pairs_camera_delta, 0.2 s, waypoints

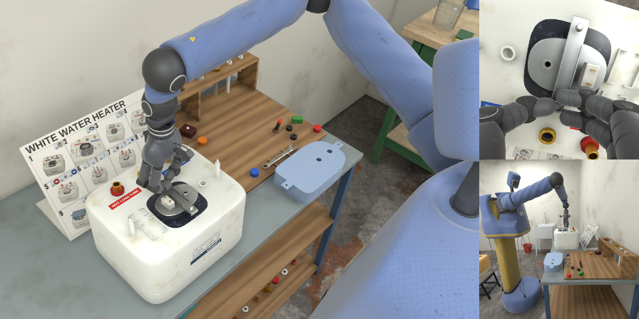R -192 61 1170, -8 71 70, -54 56 -62, 2, tips 0 -16 160, 15 6 158, -15 12 161. Base. Camera 1113, 7 -71 -70

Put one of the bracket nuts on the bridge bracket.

position x=-2 y=+1 z=-1 rotation rx=-2.0 ry=+15.3 rz=+15.0 grip=-2 thumb thumb_x=+0 thumb_y=+7 thumb_z=-4 index index_x=+0 index_y=+0 index_z=+0 middle middle_x=+0 middle_y=-9 middle_z=-5 | base forward=+0 left=+0 turn_left=+0.0
